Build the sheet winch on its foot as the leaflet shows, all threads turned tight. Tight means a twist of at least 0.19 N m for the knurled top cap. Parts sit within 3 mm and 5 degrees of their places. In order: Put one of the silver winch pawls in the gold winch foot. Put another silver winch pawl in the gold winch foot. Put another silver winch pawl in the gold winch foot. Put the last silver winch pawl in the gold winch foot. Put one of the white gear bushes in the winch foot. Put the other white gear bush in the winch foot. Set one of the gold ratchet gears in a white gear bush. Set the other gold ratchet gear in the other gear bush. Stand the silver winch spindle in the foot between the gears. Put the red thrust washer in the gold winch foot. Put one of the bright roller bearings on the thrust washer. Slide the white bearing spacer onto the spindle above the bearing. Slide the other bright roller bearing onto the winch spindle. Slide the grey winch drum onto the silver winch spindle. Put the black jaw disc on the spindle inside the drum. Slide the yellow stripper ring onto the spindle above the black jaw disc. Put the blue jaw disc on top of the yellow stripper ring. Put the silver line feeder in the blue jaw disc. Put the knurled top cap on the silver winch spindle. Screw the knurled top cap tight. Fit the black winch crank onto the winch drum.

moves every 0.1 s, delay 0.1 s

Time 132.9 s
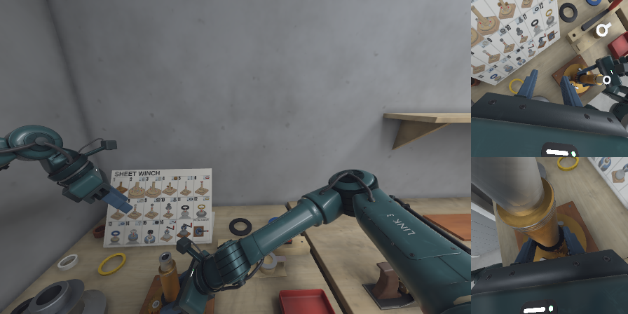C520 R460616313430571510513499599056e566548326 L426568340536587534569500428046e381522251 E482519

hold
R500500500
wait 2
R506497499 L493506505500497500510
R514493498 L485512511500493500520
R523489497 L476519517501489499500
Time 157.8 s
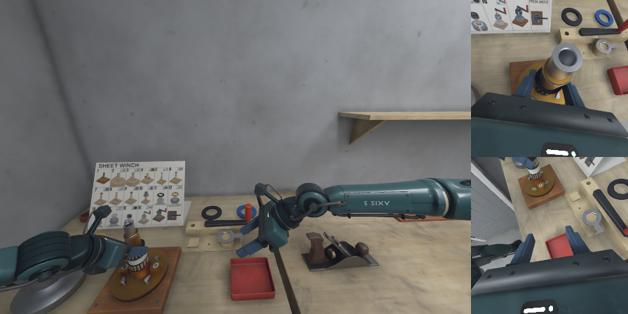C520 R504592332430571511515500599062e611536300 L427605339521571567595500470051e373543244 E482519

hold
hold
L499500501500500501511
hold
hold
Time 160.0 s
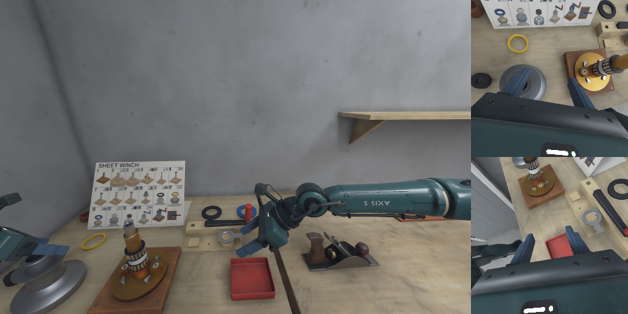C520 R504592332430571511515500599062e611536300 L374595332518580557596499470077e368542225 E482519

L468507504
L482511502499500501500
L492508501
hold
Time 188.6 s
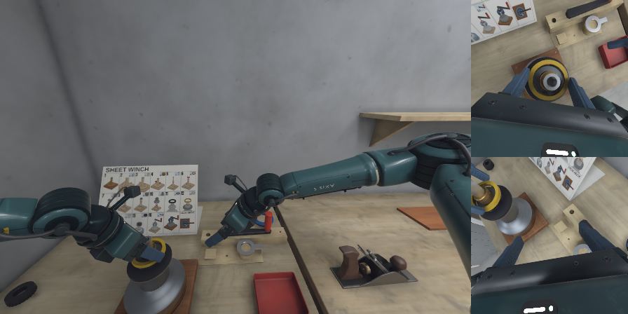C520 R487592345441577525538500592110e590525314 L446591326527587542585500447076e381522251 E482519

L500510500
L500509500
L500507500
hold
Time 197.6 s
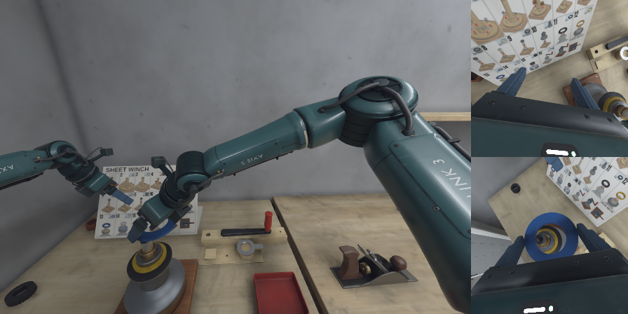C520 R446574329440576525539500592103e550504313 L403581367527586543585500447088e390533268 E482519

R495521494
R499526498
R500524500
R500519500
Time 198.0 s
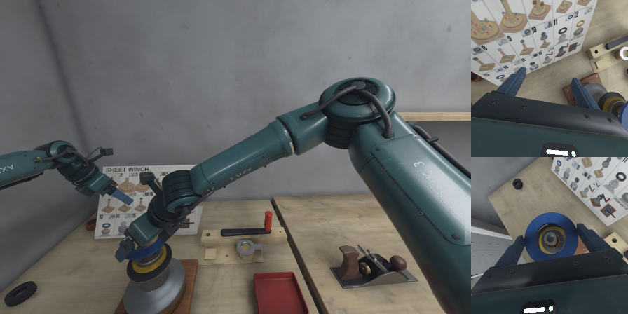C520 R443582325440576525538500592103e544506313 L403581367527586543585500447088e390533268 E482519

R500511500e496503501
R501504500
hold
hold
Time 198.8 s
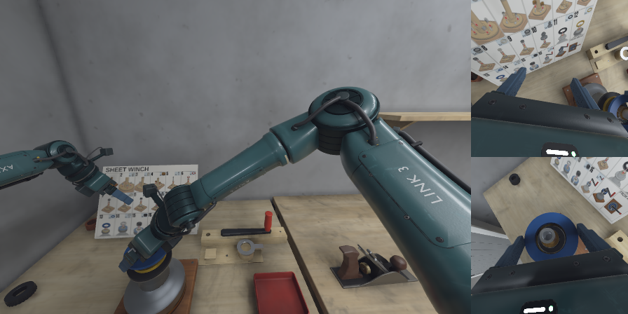C520 R443589325440576525538500593103e542509315 L403580367527586543585500447088e390533268 E482519

R500504500
R500505500
R500506500
R500506500
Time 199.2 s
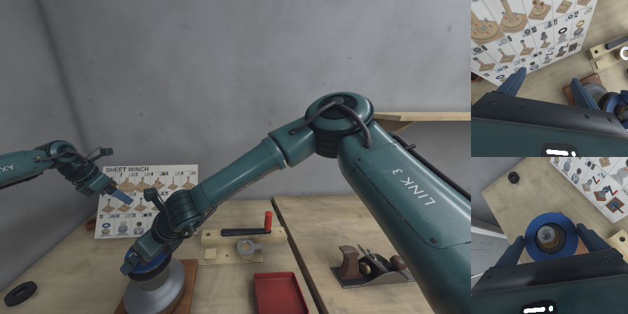C520 R443592325440576525538500593103e541511316 L403580367527586543585500447088e390533268 E482519

R500504500
hold
hold
R500501500499500500510
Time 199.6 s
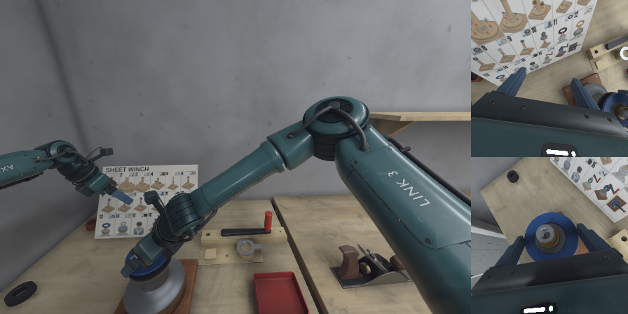C520 R443593325440576525538500593103e541512316 L403580367527586543585500447088e390533268 E482519

hold
hold
hold
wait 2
R502493499 L493500496
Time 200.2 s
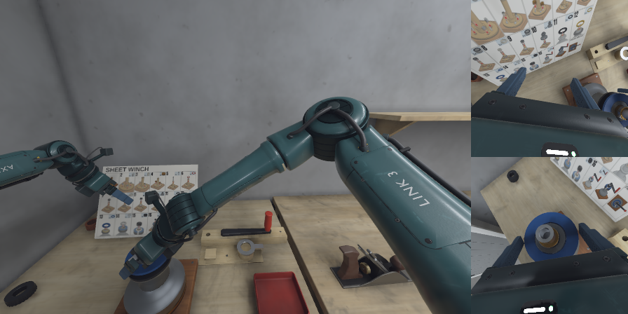C520 R443593325440576524538501593110e541512316 L403580367527586543585500447088e390533268 E482519

R505487498 L484500492
R514483499e515484493 L473499486
R523483501 L466500482
R533490506 L461500480
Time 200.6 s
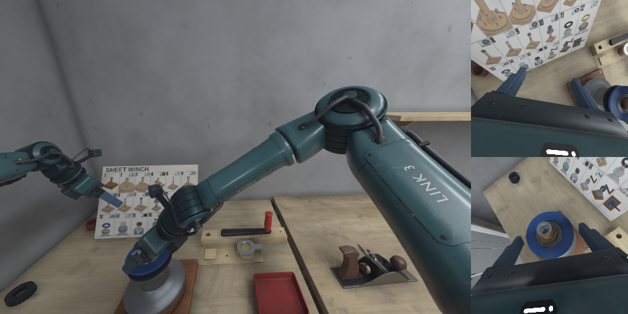C520 R449587325440576524538501593110e548507314 L392581361527586543585500447088e386534263 E482519

R541500509 L459500479
R539509509e540512505 L462500481
R532514508e534518507 L465500482
R520516505 L473500487
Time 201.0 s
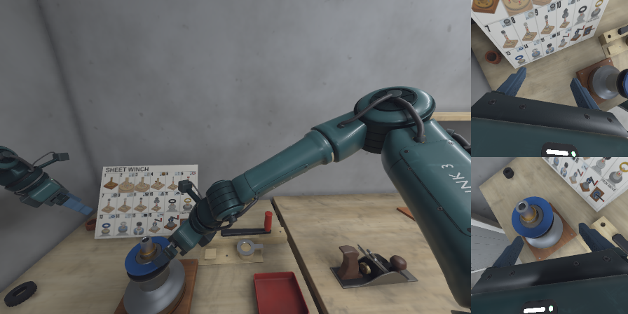C520 R465589329440576524538501593110e564510316 L376580353527587542585500447088e381536257 E482519

R509514503 L482500492
R502509501 L492500496
hold
hold
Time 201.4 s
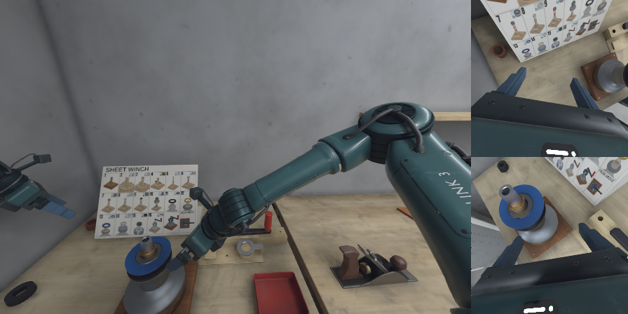C520 R467593329440576524538501593110e567514317 L371580350527587542585500447088e380536256 E482519

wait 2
B500500499
B499500490
B497500473
B495501455
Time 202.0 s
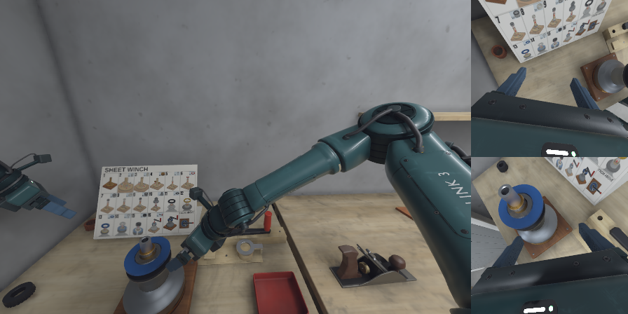C520 R467593329440576524538501593110e568514316 L371581350527587542585500447088e381536257 E482519

B494502444
B494502440
B495501444
B496501454
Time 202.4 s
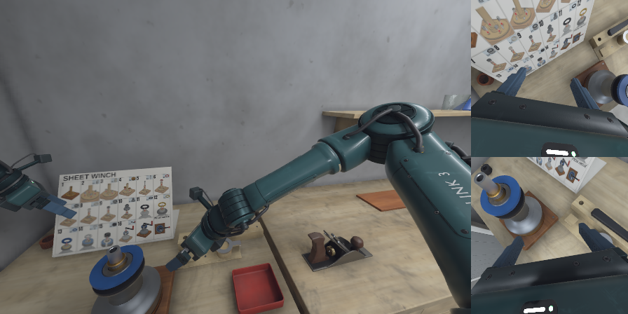C520 R467593329440576524538501593110e568514316 L371580350527587542585500447088e381536258 E482519

B497501471
hold
hold
hold
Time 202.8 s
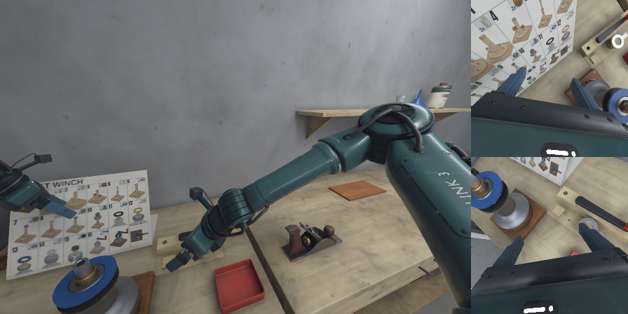C520 R467593329440576524538501593110e566514317 L371580350527587542585500447088e380536256 E482519

hold
hold
hold
hold
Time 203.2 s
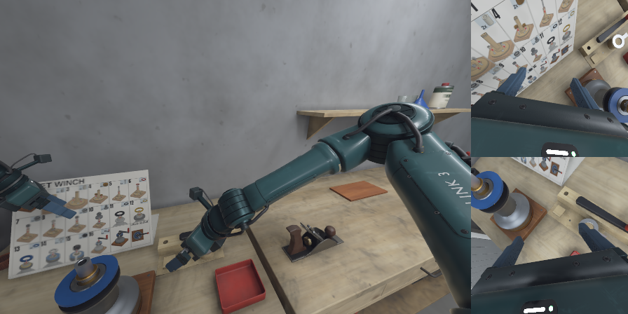C520 R467593329440576524538501593110e566514317 L371580350527587542585500447088e380536256 E482519

R508497505e512503499 L509503501500498500511
R518493510e526508498 L519507502499496500522
R530489515e540513495 L531510504498494501500
R539487520e549517490 L539514505498492501500
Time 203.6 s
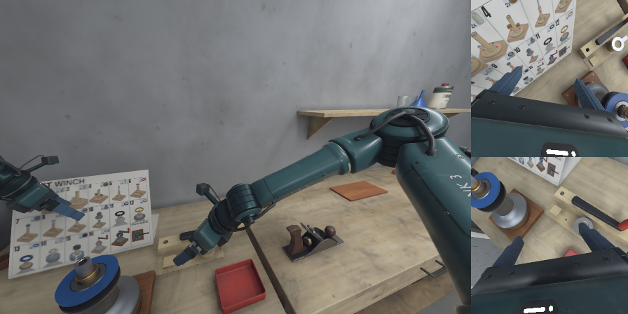C520 R475590334440576524538500592110e577517316 L379583351524587543587499452110e379536254 E482519

R543486523e551518485 L544516505498491501500
R543485523 L545517505498490501500
R544484524 L547517505498489501500
R544484524501500500500 L547517505498489501500
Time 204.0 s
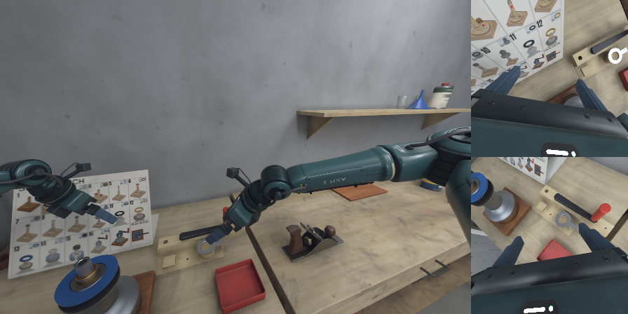C520 R494584344440576524538501592110e597524309 L399590354516589543594500465110e381533256 E482519

R542484524 L546516506498488501500
R539486522 L547517506497488501500
R530490517 L547517506497488500500
R520494511e510503491 L547517505497487500500e528490526
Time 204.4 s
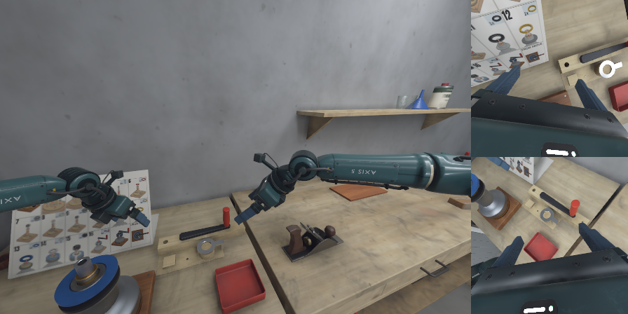C520 R509578352440576525538500592110e607529302 L417596356509590543598500479110e386530262 E482519

R509496505 L546517505498487500500e531491527
L546516505498488500500e533496527
R500500500 L546517505497488500500e536499526
L547517505497488500500
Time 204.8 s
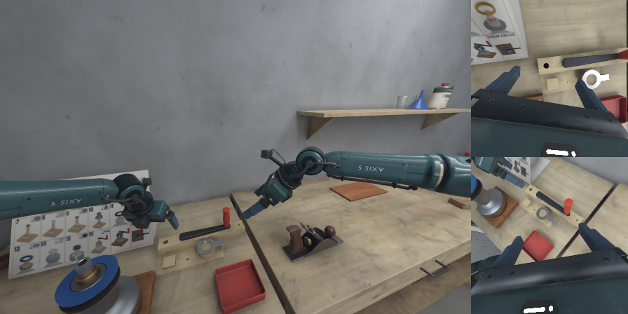C520 R513577354440576525538500592110e610530300 L440605359500592540600500500110e404527277 E482519

L547516505498488500500
R500500500 L547517505498488500500
L547517505498489500500
L547517505498490500500
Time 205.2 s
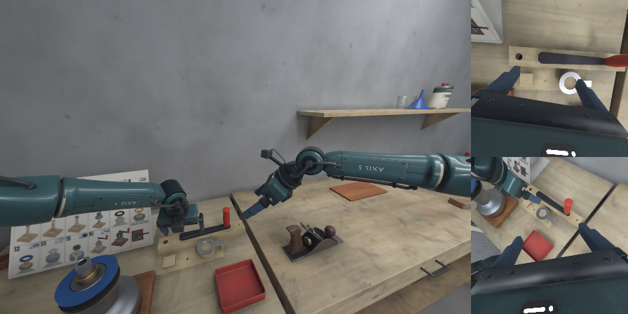C520 R513577354440576525538500592110e610530300 L460612361494593536598500518110e422531287 E482519

L543518504498491500500
L538519503499492499500
L526518502499495499500
L513515502500497500500e510519503
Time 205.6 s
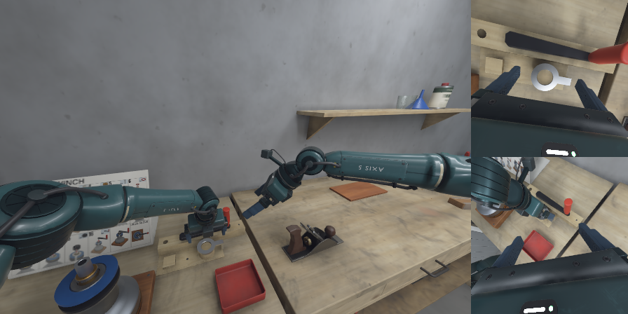C520 R513577354440576525538500592110e609530300 L476620363490594533596500529110e437539291 E482519

L504509501
hold
L500500500
hold
L500501500
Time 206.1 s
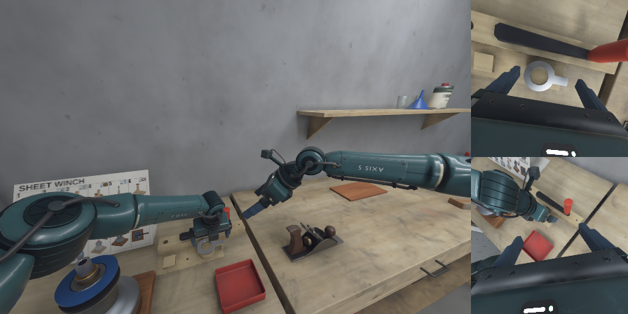C520 R513577354440576525538500592110e610530300 L477622363489594533595500530110e438542292 E482519

L498505499
L497509498499501500500
L498511498
L499509500
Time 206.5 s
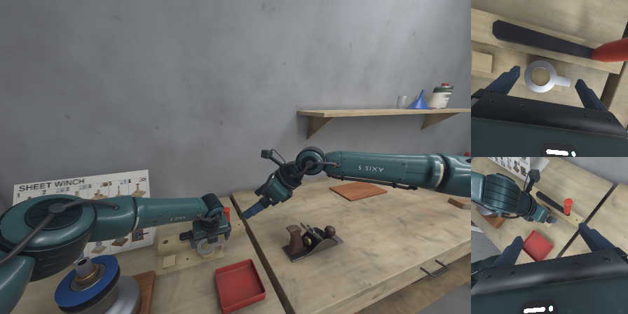C520 R513577354440576525538500592110e610530300 L477625362490594532596500529110e437543292 E482519

L500506500
hold
hold
L500500500500500500460
L500500500500500500460
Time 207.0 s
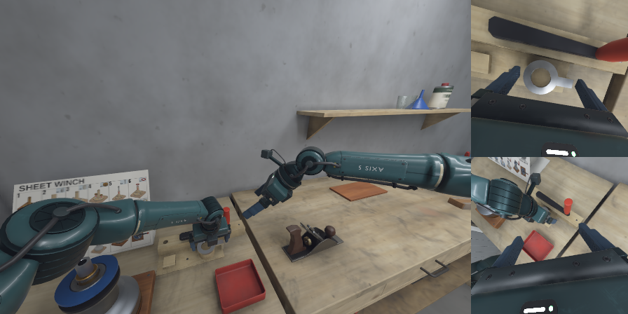C520 R513577354440576525538500592110e610530300 L477627362490594532596500529110e438545292 E482519

L500500500500500500460
L500500500500500500460
L500500500500500500490
L500500500500500500490
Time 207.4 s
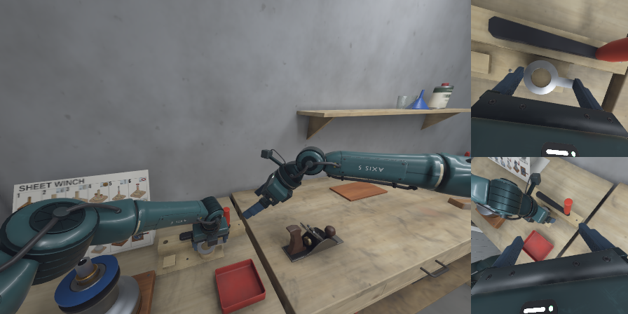C520 R513577354440576525538500592110e610530300 L477627362490594532596500529096e438545292 E482519

L500500500500500500490
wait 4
L499490499500501500500
L496479496500503500500
L488469488500507500500
L479466479500512500500
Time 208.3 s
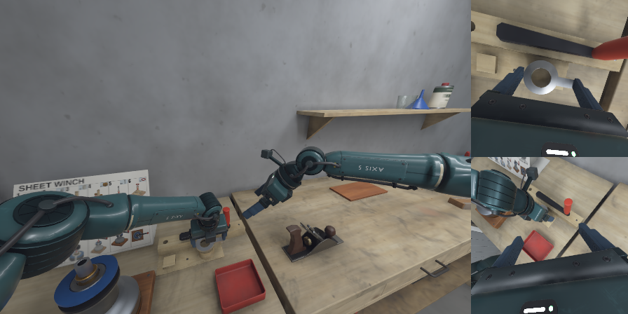C520 R513577354440576525538500592110e609530300 L474620360491594533597500524096e432538291 E482519

L472465473500515500500
L469467470500516500500
L469468469499517500500
L469468469499518500500e454477468
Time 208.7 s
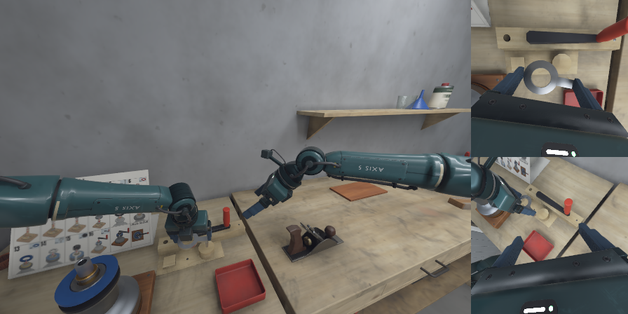C520 R513577354440576525538500592110e610530300 L463607349498594534600500504096e417528284 E482519

L469469469499518500500e457481465
L470469469500518500500e458487462
L469468469500519500500e459492459
L469468468499519500500e463496458
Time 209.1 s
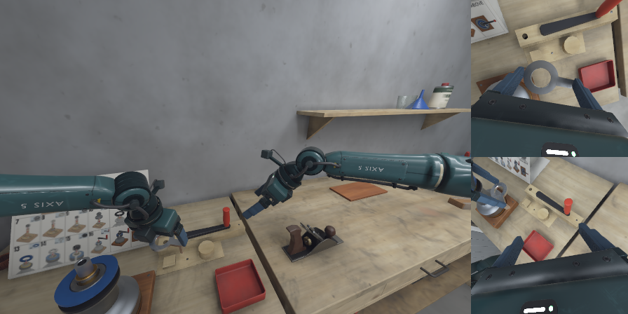C520 R513577354440576525538500592110e610530300 L449592334508594533597501474096e393519264 E482519

L469469468499518500500e466499456
L470469469500518499500e470502456
L469469468500518499500
L468471467499517500500
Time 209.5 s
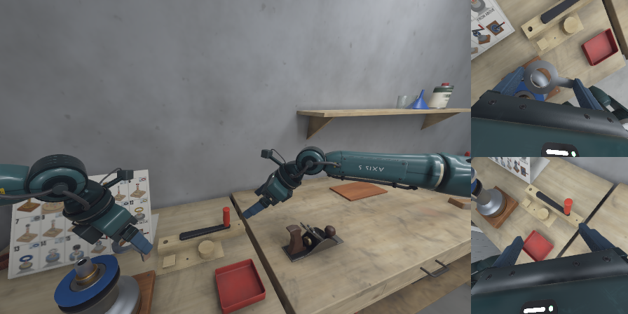C520 R513577354440576525538500592110e610530300 L435578320517594530586500449096e379520245 E482519

L469482468499515500500
L473495472500513500500
L482508483500509500500
L493515493499505500500
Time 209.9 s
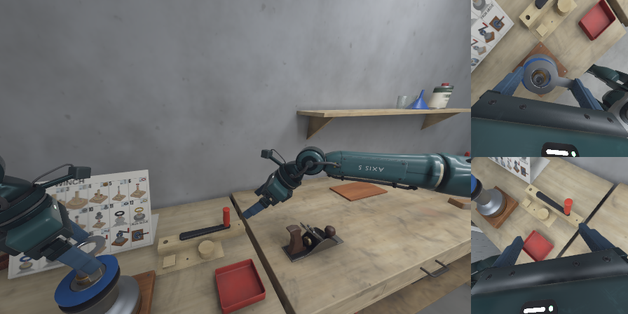C520 R513577354440576525538500592110e610530300 L425574309522594526576500435096e373524233 E482519

L499512499
L500504500500501500500
hold
hold
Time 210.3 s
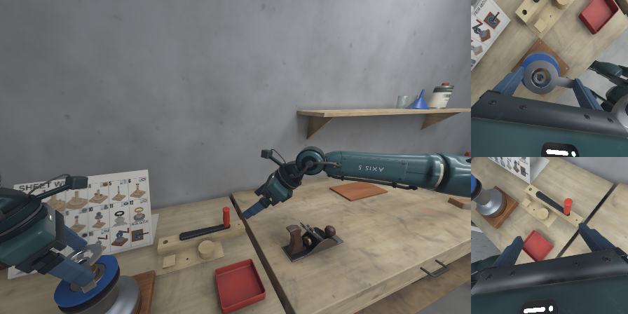C520 R513577354440576525538500592110e610530300 L424578308523594525574500433096e372527231 E482519

L498505501501500501500
L497512501
L498516500e499502499
L499517500
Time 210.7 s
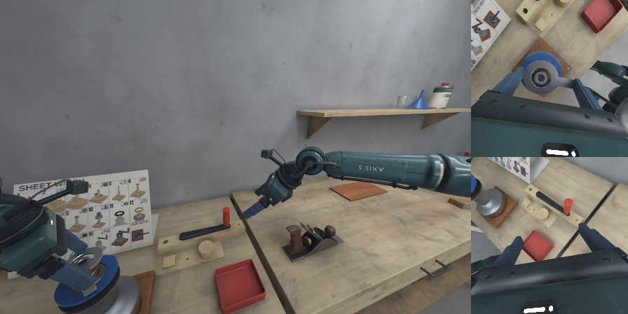C520 R513577354440576525538500592110e610530300 L423582309522594525574501433096e372528231 E482519

L500512500
L500508500
L500505500
L500505500
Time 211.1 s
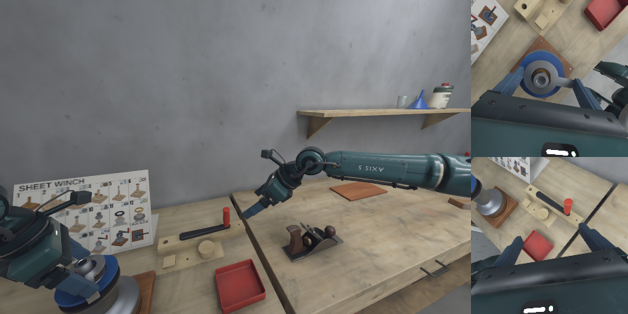C520 R513577354440576525538500592110e610530300 L423587309522594526574501433096e371529231 E482519

L500506500
L500507500
L500508500
L500507500
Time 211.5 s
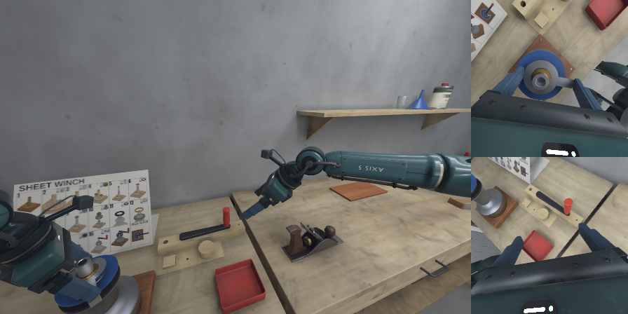C520 R513577354440576525538500592110e610530300 L423590309522594526574501433096e371531231 E482519

L500504500
hold
hold
L500501500500500500511
hold
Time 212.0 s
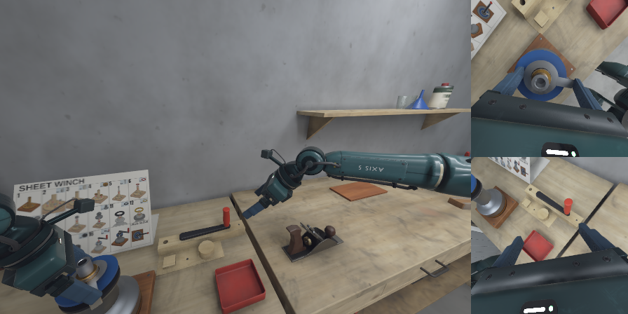C520 R513577354440576525538500592110e610530300 L423591309522594526574501433098e371531232 E482519

hold
hold
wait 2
L499491499
L499481498
